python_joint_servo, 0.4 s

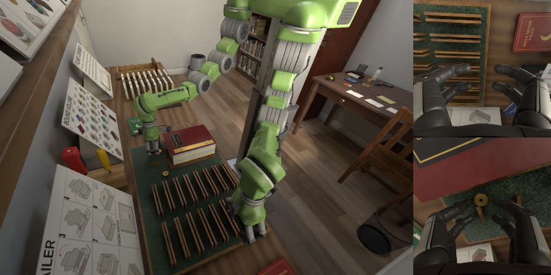R joints -25 37 18 43 42 -121 -8, 597 46 44, 0 0 -100, 26 96 0, 36, tips 18 -26 146, 18 26 146, -18 26 147, -18 -26 147. L joints 44 8 71 32 124 142 -9, 436 545 142, 0 1 -100, -1 100 1, 36, tips 18 27 131, 18 -26 131, -18 -26 130, -18 26 131. Torso joints 721. Base. Camera 655 717 695, -33 -67 -66, -91 40 5
right.servo_j([-0.438, 0.652, 0.317, 0.748, 0.733, -2.119, -0.137])
right.gripper.move(0.036)
right.move_thumb(0.018, -0.026, 0.146)
right.move_index(0.018, 0.026, 0.146)
right.move_middle(-0.018, 0.026, 0.147)
right.move_ring(-0.018, -0.026, 0.147)
left.servo_j([0.769, 0.132, 1.243, 0.550, 2.166, 2.472, -0.160])
left.gripper.move(0.036)
left.move_thumb(0.018, 0.027, 0.131)
left.move_index(0.018, -0.026, 0.131)
left.move_middle(-0.018, -0.026, 0.130)
left.move_ring(-0.018, 0.026, 0.131)
torso.move(0.721)
base.move(0.000, 0.000, 0.000)

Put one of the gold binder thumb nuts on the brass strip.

right.servo_j([-0.437, 0.656, 0.296, 0.742, 0.711, -2.082, -0.159])
right.move_middle(-0.018, 0.027, 0.147)
left.move_thumb(0.018, 0.026, 0.131)
left.move_index(0.018, -0.027, 0.131)
